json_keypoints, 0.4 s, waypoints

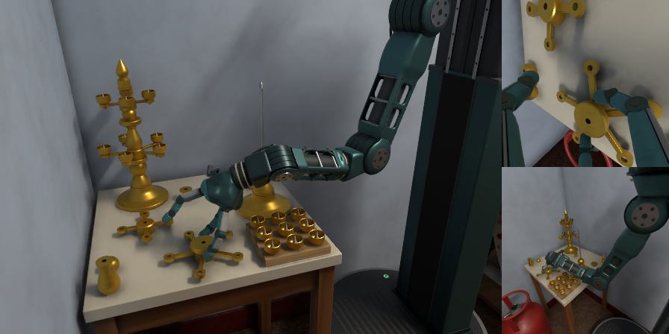R 638 68 764, 55 -1 -84, -78 35 -52, 95, tips 0 -78 153, 19 11 152, -59 34 153. Base. Camera 717 812 1252, -24 -88 -41, -96 28 -3
{"arm": {"points": [572.1, 69.8, 864.2, 683.1, 48.1, 793.9, 592.9, 88.0, 733.9], "thumb": [0.0, -77.7, 152.5], "index": [18.8, 10.8, 152.2], "middle": [-59.5, 34.3, 152.5]}, "base": [0.0, 0.0, 0.000]}

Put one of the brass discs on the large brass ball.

{"arm": {"points": [572.0, 69.8, 863.8, 674.1, 52.1, 787.6, 601.8, 84.1, 739.6], "thumb": [0.0, -77.9, 152.5], "index": [11.8, 6.8, 153.2], "middle": [-49.1, 28.3, 152.5]}, "base": [-0.1, 0.0, 0.000]}
